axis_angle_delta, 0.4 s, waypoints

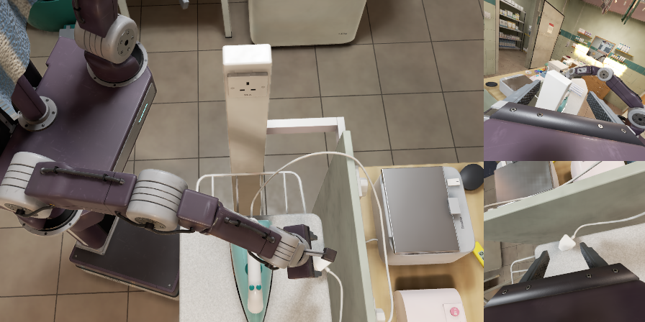R 636 -94 987, 32 24 -92, 36 -93 -12, 73. L 281 283 1357, 65 -73 -22, -71 -68 17, 110. Camera 563 -398 2196, -12 37 -92, 96 29 -1

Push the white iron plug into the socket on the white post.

right position: 0.4 0.1 -1.6; rotation: -0.62 -0.38 -0.68 1.6
left position: 0.0 -0.1 0.0; rotation: 0.14 -0.89 -0.42 0.1
